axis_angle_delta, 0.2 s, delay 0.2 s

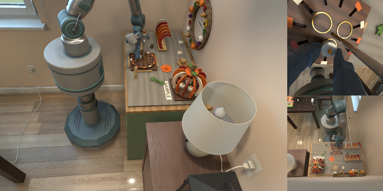R 418 69 897, 1 -33 -94, 1 -94 33, 34. Base. Camera 321 -988 1755, 10 63 -77, 99 -8 6

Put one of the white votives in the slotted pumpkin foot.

position: 0.1 -0.2 0.0; rotation: -0.63 0.72 -0.30 0.1; gripper: 0.0
base: 0.0 0.0 0.0
